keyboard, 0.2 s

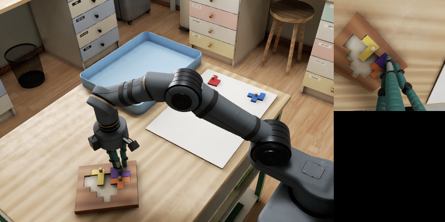R -201 920 714, 1 100 -1, -12 1 99, 21. Camera 957, -3 68 73, 100 5 0

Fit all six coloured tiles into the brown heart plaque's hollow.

> r5 z6
